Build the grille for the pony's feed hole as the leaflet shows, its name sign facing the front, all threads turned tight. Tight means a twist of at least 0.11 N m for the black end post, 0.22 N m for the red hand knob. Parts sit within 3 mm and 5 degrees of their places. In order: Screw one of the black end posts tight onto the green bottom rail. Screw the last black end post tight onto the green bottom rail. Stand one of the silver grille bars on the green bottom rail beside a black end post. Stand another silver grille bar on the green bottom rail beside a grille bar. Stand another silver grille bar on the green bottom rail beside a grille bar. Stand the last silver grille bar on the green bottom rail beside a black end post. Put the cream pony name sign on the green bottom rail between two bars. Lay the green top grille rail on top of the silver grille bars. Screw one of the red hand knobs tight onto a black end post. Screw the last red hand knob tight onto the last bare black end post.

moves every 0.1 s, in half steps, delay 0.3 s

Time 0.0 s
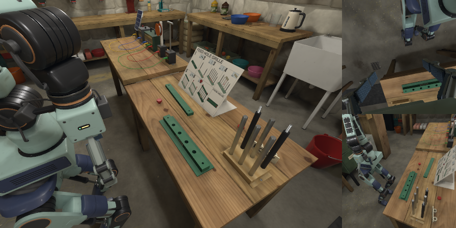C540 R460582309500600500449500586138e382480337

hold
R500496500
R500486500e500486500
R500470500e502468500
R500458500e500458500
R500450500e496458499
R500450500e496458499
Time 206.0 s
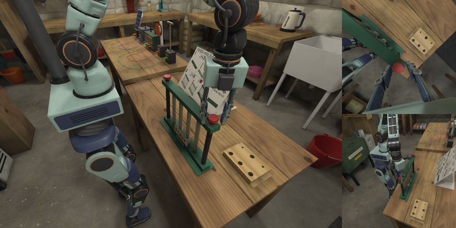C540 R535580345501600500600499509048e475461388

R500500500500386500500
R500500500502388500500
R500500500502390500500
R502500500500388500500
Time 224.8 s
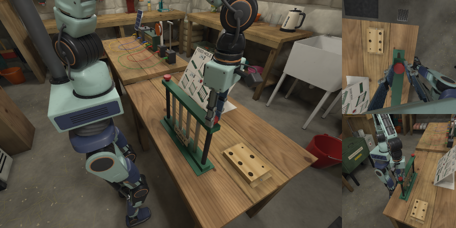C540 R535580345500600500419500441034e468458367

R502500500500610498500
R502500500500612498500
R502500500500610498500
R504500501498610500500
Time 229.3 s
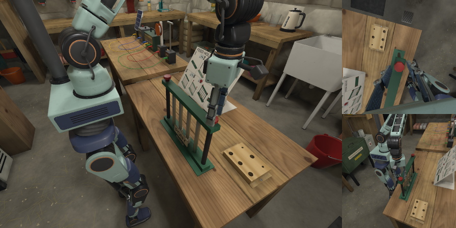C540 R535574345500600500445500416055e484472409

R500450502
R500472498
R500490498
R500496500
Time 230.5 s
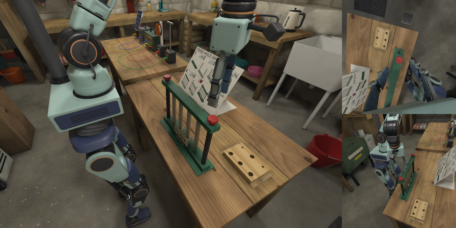C540 R535558345500600500445500416070e477467409

hold
hold
hold
hold
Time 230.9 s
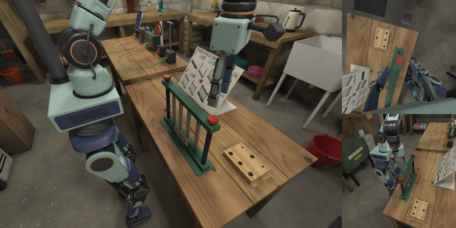C540 R535558345500600500445500416070e477467409

done
